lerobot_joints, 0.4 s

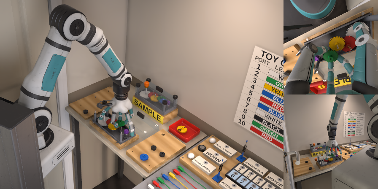R joints 19 23 123 0 33 -11, 469 -139 873, 0 0 -100, 99 -13 0, 36, tips 0 -25 147, 91 -30 144, 16 21 147, -15 21 146, -91 -30 144. Torso joints 667. Base. Camera -640 -737 1928, 75 34 -58, 45 -89 7
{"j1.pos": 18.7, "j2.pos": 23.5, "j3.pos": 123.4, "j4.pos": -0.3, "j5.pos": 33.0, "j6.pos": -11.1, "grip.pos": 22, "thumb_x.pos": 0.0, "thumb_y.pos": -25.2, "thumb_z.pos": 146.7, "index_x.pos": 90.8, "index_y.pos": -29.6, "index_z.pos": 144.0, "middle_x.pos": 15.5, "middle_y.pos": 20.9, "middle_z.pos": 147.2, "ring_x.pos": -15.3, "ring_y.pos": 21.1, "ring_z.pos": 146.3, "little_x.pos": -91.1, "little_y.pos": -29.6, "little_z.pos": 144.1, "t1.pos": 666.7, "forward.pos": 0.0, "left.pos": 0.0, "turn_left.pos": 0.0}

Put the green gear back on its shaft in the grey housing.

{"j1.pos": 18.7, "j2.pos": 23.7, "j3.pos": 123.4, "j4.pos": -0.3, "j5.pos": 32.7, "j6.pos": -11.1, "grip.pos": 13, "thumb_x.pos": -1.0, "thumb_y.pos": -18.2, "thumb_z.pos": 143.7, "index_x.pos": 91.8, "index_y.pos": -30.1, "index_z.pos": 143.6, "middle_x.pos": 13.3, "middle_y.pos": 17.6, "middle_z.pos": 145.9, "ring_x.pos": -12.3, "ring_y.pos": 16.1, "ring_z.pos": 144.3, "little_x.pos": -91.8, "little_y.pos": -30.0, "little_z.pos": 143.5, "t1.pos": 666.7, "forward.pos": 0.0, "left.pos": 0.0, "turn_left.pos": 0.0}
